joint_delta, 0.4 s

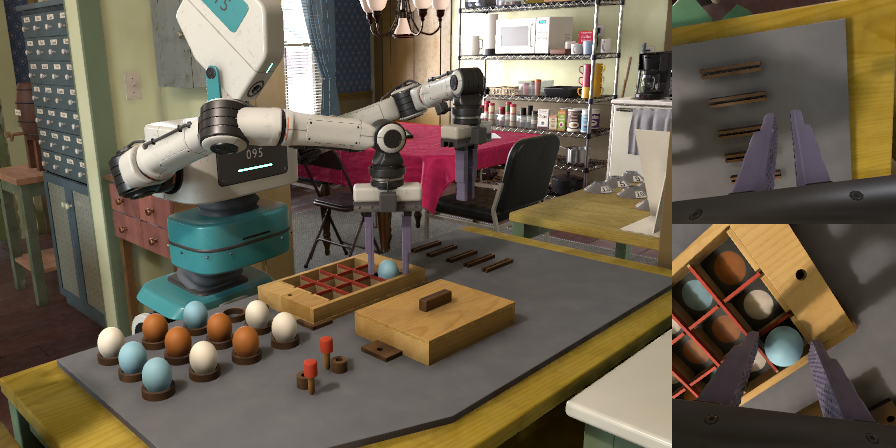R joints 113 0 -112 65 -60 81 -72, 511 21 59, 0 0 -100, 76 65 0, 55. L joints 121 58 -105 89 106 -101 26, 471 360 137, 0 0 -100, 9 100 0, 16. Torso joints 283. Base. Camera 1308 -964 494, -66 70 -26, 73 68 -3

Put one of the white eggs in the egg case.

R509502506497504511498501 L500500500501500500500500 B500500500
